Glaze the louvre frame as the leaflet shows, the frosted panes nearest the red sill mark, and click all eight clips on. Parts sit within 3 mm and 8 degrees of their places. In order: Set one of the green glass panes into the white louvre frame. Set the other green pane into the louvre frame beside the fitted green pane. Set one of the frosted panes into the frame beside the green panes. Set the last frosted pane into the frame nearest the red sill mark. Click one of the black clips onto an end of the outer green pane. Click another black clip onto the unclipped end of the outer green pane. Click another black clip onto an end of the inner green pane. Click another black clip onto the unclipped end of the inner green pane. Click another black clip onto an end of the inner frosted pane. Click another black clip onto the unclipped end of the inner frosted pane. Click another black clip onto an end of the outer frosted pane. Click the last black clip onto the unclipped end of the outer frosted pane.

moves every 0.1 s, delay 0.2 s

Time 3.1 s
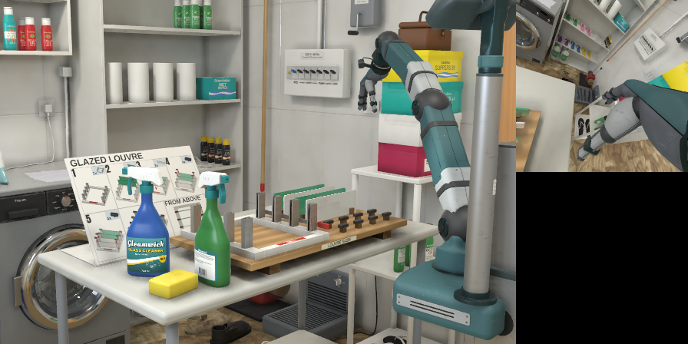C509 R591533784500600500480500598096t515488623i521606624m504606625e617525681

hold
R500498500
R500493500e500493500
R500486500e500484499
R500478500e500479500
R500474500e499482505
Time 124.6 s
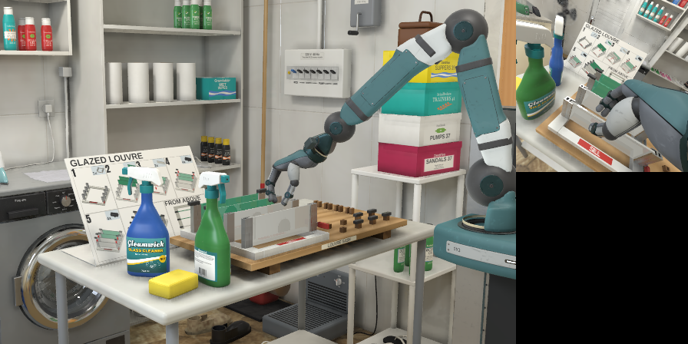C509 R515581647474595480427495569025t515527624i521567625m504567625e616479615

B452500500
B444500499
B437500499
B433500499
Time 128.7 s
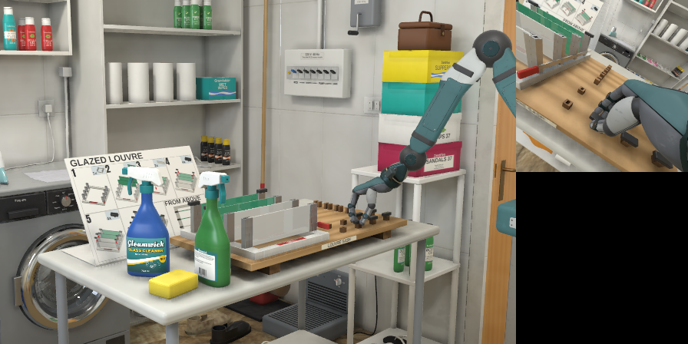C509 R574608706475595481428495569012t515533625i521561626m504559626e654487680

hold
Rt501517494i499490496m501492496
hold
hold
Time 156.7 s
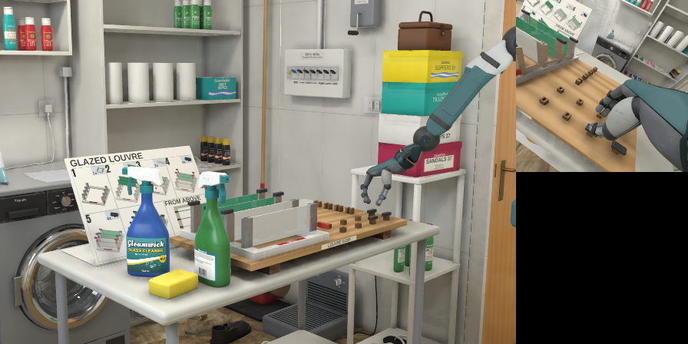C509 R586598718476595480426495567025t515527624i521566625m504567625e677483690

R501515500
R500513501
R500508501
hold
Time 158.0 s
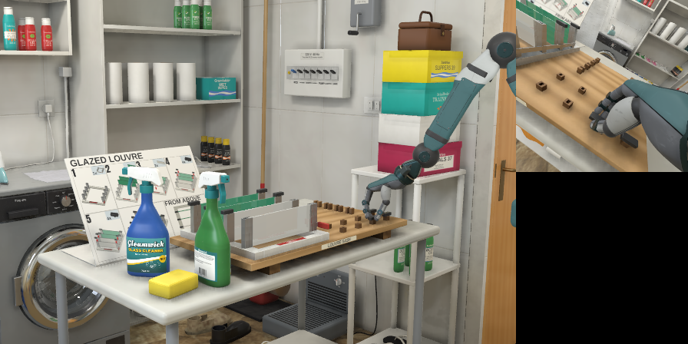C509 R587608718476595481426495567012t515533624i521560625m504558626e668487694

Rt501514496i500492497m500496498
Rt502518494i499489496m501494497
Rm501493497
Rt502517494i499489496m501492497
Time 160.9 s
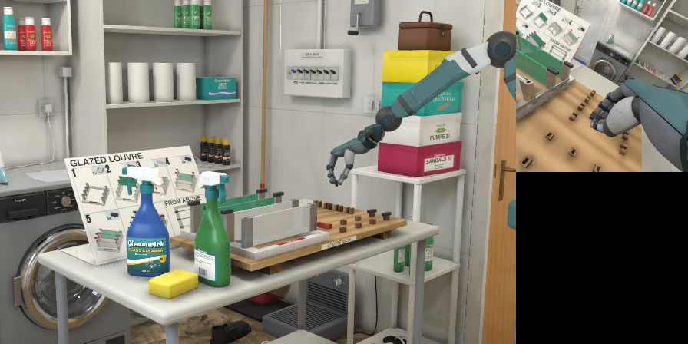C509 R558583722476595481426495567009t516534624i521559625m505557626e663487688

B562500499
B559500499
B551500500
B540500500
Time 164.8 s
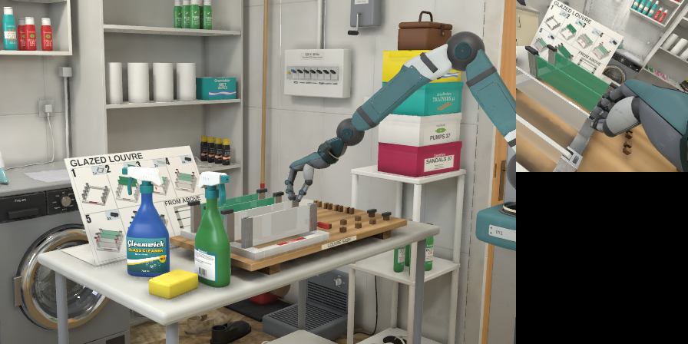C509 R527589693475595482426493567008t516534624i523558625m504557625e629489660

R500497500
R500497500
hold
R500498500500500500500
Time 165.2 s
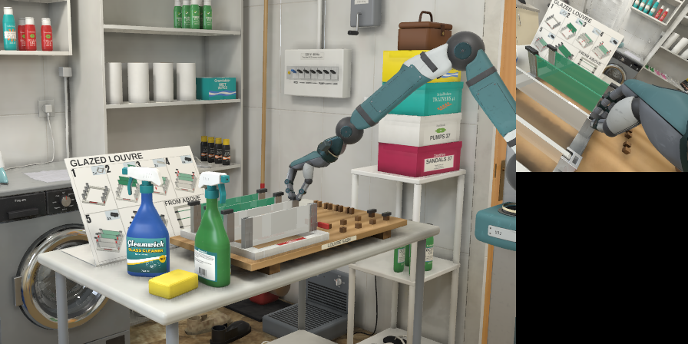C509 R527588693476595481426495567008t516534624i523558625m504557625e630489660

hold
R500500500
hold
Rt503525490
hold
Rt502521492i498488495m500492496
Rt501509497i499495498m500497498
Rt500499500i500501500m500501500
Rt500497500i501503500m500503500
Rt500496500i501505500m500505500
Rt500494500i500508500m500509500
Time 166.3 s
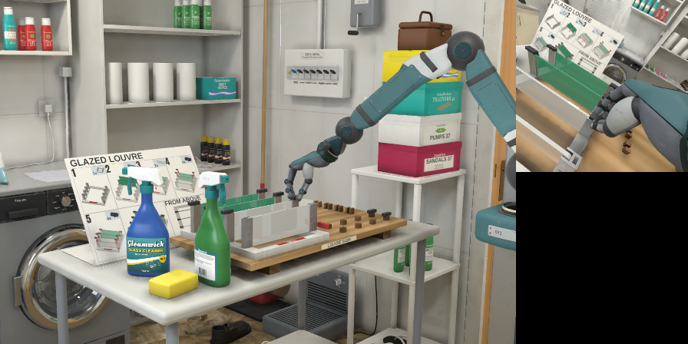C509 R527588693476595481426495567011t516532624i522559625m504558625e630488660

Ri499505500m500507500
Rt500498500m500504500
R500499500
R500491500
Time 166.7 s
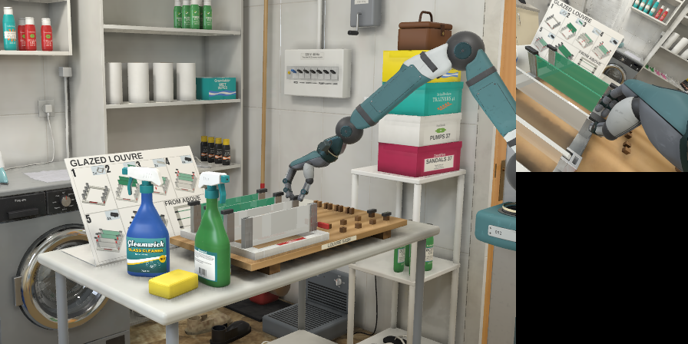C509 R527588693476595481426495567024t515527624i522566625m504566625e630488660

R501482499
R505480492499500500500
R508483483498500501500
R510492479498500502500
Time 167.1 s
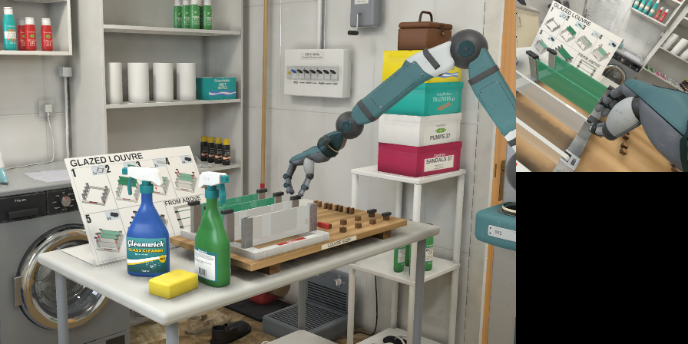C509 R528583693476595481426495567024t515527624i522566625m504567625e631487659

R509498480498500502500
R506501487
R502501494499500500500
hold
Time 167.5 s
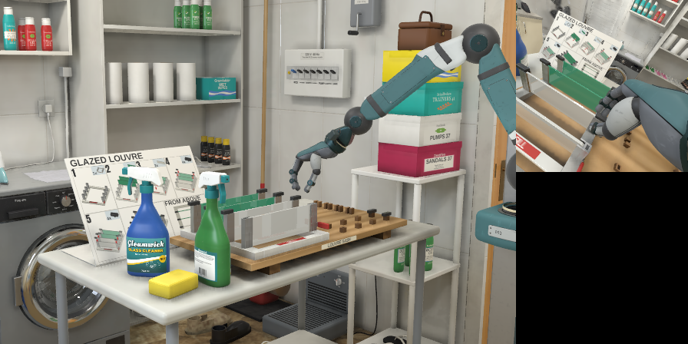C509 R531580685474594478426495567024t515527624i522566625m504567625e637484656

hold
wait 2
B498500500
B492500500
B481500500
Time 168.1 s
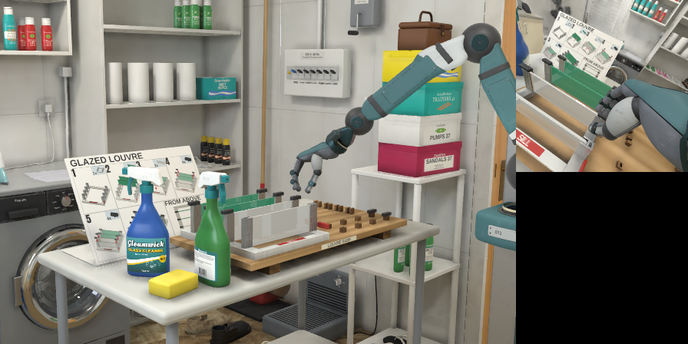C509 R532581684474594478426495567024t515527624i522566625m504567625e638484655

B469500499
B458500499
B449500499
B442500499
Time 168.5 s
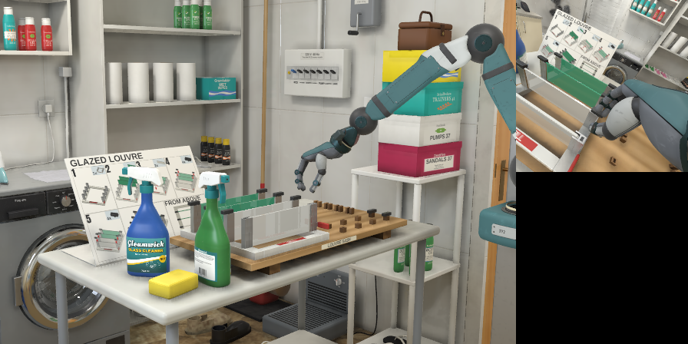C509 R537581689474594478426495567024t515527624i522566625m504567625e643484660

B436500499
B432500499
B431500499
B432500499
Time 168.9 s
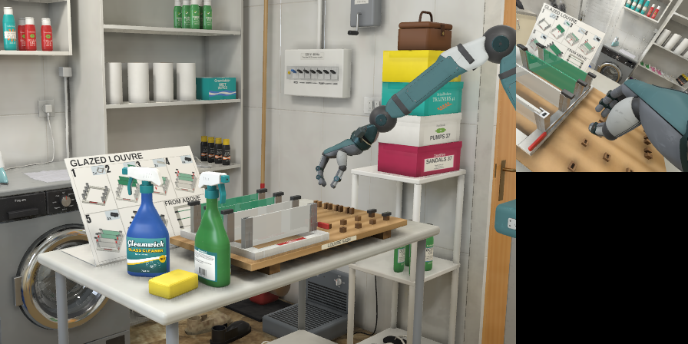C509 R554581706474594478426495567024t515527624i522566625m504567625e660484677

B434500499
B439500499
B446500499
B454500499
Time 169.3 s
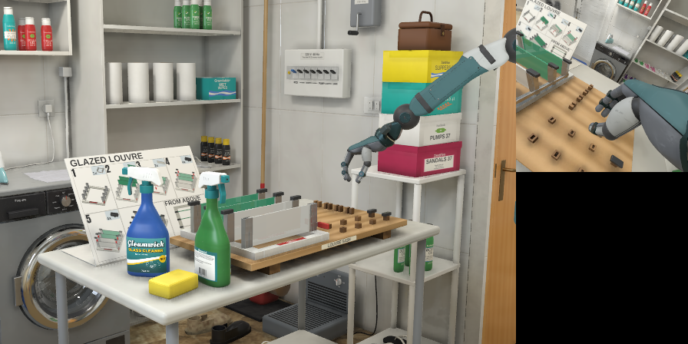C509 R574581726474594478426495567024t515527624i522566625m504567625e680484696

R499500499 B464500499
B475500499
B487500500
hold
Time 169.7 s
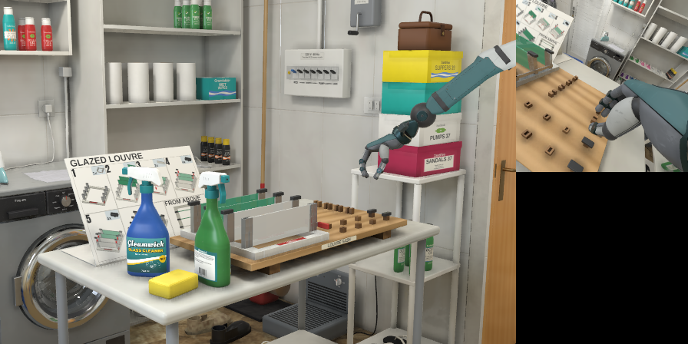C509 R589580740474594478426495567024t515527624i522566625m504567625e695484710

hold
hold
hold
hold
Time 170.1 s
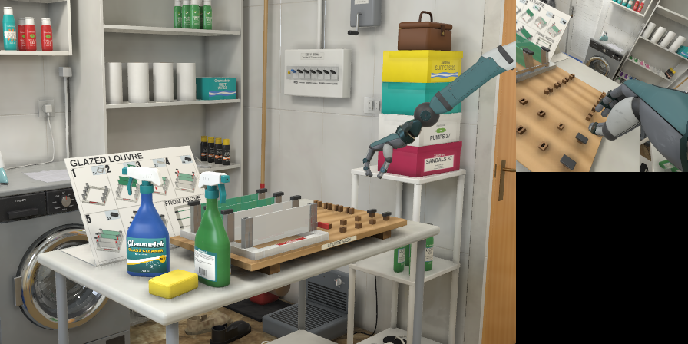C509 R591580742474594478426495567024t515527624i522566625m504567625e697484712

hold
R499510499
R499521498
R498533497
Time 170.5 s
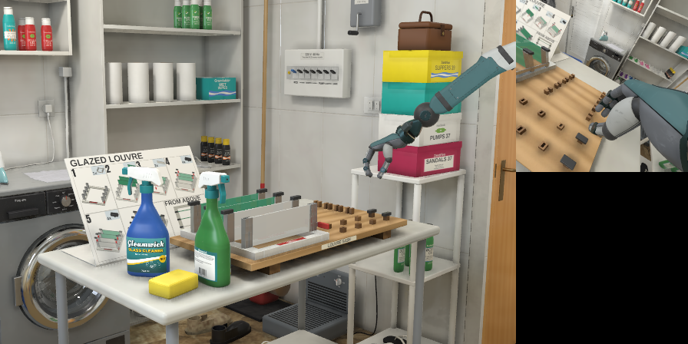C509 R591580742474594478426495567024t515527624i522566625m504567625e697484712

R497539496499500501500
R497540496
R498537497
R499529498
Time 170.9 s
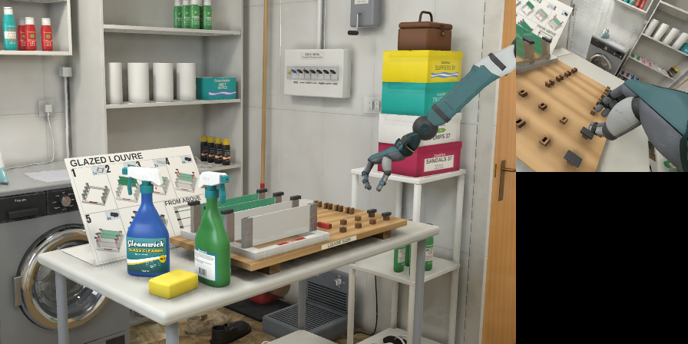C509 R590592741474594478426495567024t515527624i522566625m504567625e690487714

R500521499
R500515500
R500512500
R501508500
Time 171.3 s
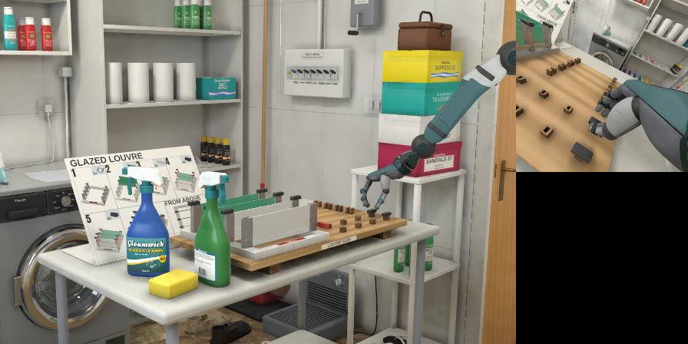C509 R590605740473594477426495567024t515527624i522566625m504567625e683492717

hold
hold
Rt500506500i499497500m500495500
hold
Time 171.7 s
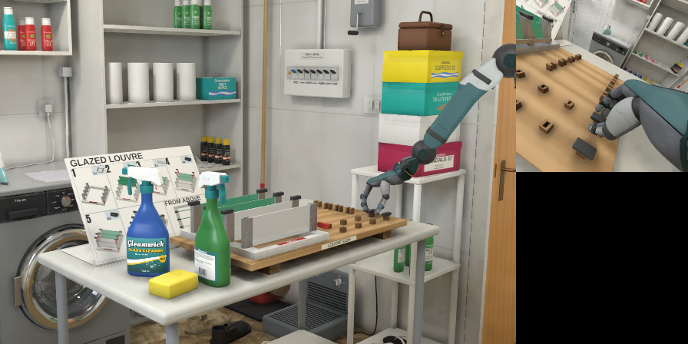C509 R590609740473594477426495567024t515527624i522566625m504567625e681494717

Ri500497501m500495500
Rt500504500i500497501m500495500
Rt500504500i500496500m500495500
Rt500504500i500494500m500495500
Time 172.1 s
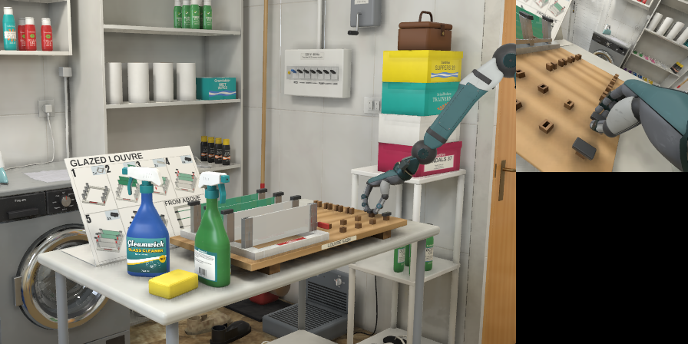C509 R590609740473594477426495567015t516533624i521563626m504561625e681494717

Rt500501499i500497499m500499499
Rt500508497i500494498m500498498
Rt501515494i499491496m501495497
R500500500t502519493i499489496m501494497
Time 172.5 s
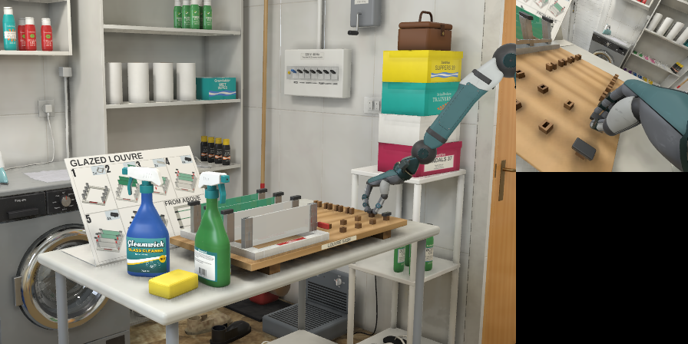C509 R590608740473594477426495567011t516533625i521560626m504559626e681494717

Ri499489496
Rt502517494m500493497
hold
hold
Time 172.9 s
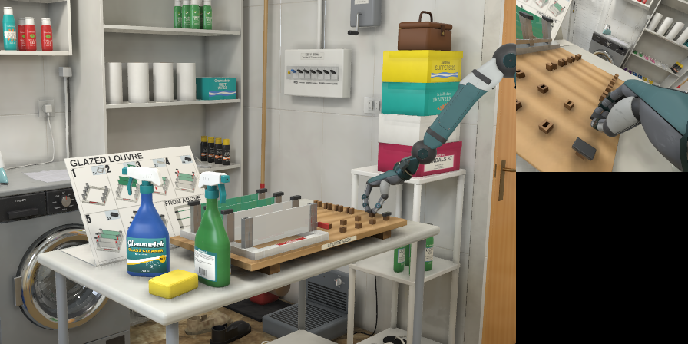C509 R590608740473594477426495567009t515536624i521560625m505559625e681494717

R500495500
R500488500
R500479500
R500472500
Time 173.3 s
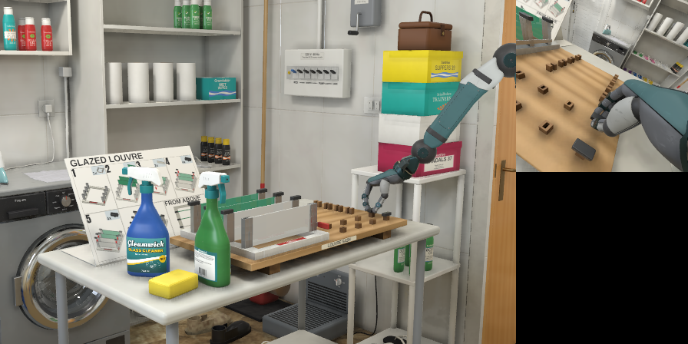C509 R590607740473594477426495567009t515535624i521559625m504559625e681494717

R500462500
R503456499
R512459495
R520468491
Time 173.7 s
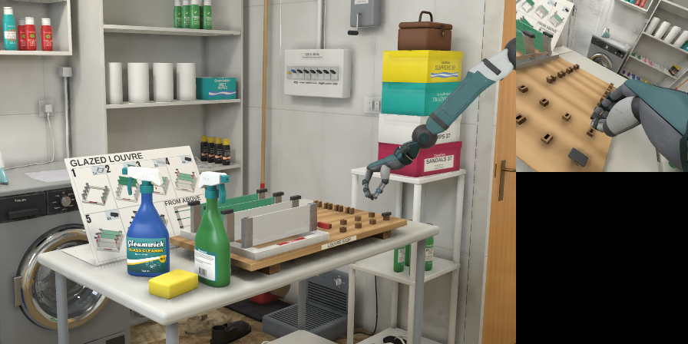C509 R590594740473594477426495567009t515535624i521559625m504559625e688489715

R521482490500499499500
R517493492
R510499495
hold
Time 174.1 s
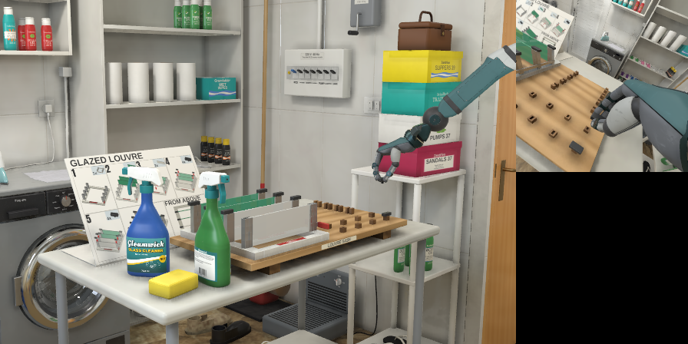C509 R597583737473594477426495567009t515535624i521559625m504559625e700482711

hold
hold
hold
hold
B502500500
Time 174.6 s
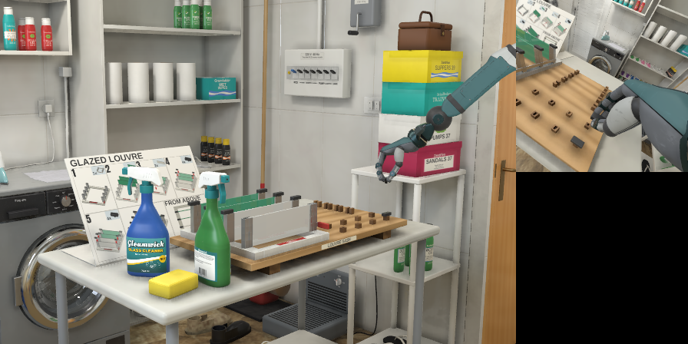C509 R599583736474594477426496567009t515535624i521559625m504559625e702481710

B507500500
B514500500
B522500500
B531500500
B538500501
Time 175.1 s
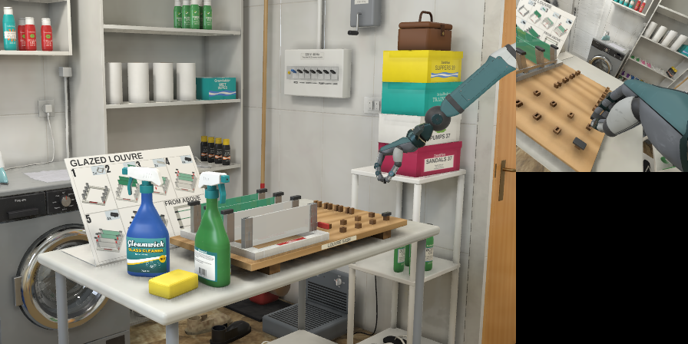C509 R597583734474594477426496567009t515535624i521559625m504559625e700481708

B545500501
B551500501
B557500501
B561500501
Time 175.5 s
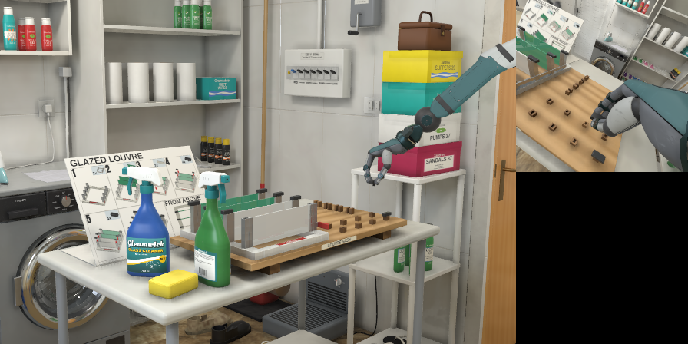C509 R586583724474594477426496567009t515535624i521559625m504559625e689481697

B565500501
B569500500
B572500501
B574500501
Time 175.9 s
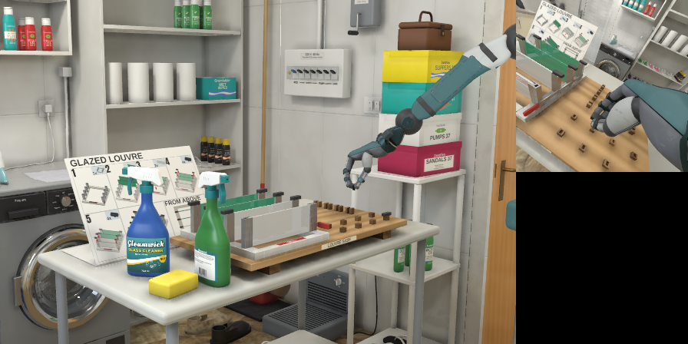C509 R568583706474594477425496567009t515535624i521559625m504559625e671481680

B575500501
B575500501
B574500501
B572500501
